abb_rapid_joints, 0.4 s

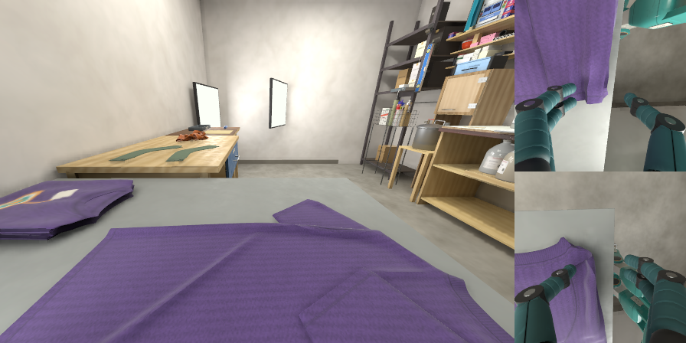R joints 44 93 -63 142 77 -72 -117, 211 -313 49, -14 0 -99, -99 -1 14, 70, tips 0 -44 145, 12 42 147, -12 43 146. L joints 58 92 -78 144 -104 69 -112, 209 301 50, -13 0 -99, -99 -1 13, 69, tips 0 44 146, 12 -42 147, -12 -43 147. Torso joints 485. Base. Head 0 20. Camera 201 0 283, 94 0 -34, 0 -100 0
T_ROB_R: MoveAbsJ [44.4,92.5,-63.4,142.3,77.5,-72.0,-117.5], vmax, fine, tool0;
T_ROB_R: g_MoveTo 69.5;
T_ROB_R: Set_thumb [0.0,-44.0,145.3];
T_ROB_R: Set_index [11.5,42.5,146.5];
T_ROB_R: Set_middle [-11.5,42.7,146.5];
T_ROB_L: MoveAbsJ [57.7,91.8,-78.3,144.0,-104.3,69.3,-111.7], vmax, fine, tool0;
T_ROB_L: g_MoveTo 69.3;
T_ROB_L: Set_thumb [0.0,43.8,145.6];
T_ROB_L: Set_index [11.5,-42.4,146.8];
T_ROB_L: Set_middle [-11.5,-42.8,146.6];
Set_torso [485.1];
Set_base [0.0,0.0,0.0];
Set_head [-0.1,20.0];

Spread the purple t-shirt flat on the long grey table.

T_ROB_R: MoveAbsJ [52.1,93.8,-58.4,139.2,89.6,-77.7,-121.5], vmax, fine, tool0;
T_ROB_R: g_MoveTo 70.1;
T_ROB_R: Set_thumb [0.0,-44.3,145.3];
T_ROB_R: Set_index [11.5,42.8,146.5];
T_ROB_R: Set_middle [-11.5,43.1,146.5];
T_ROB_L: MoveAbsJ [57.8,92.8,-64.3,140.9,-91.3,76.9,-117.1], vmax, fine, tool0;
T_ROB_L: g_MoveTo 69.9;
T_ROB_L: Set_thumb [0.0,44.1,145.6];
T_ROB_L: Set_index [11.5,-42.8,146.9];
T_ROB_L: Set_middle [-11.5,-43.2,146.6];
Set_head [0.0,20.0];
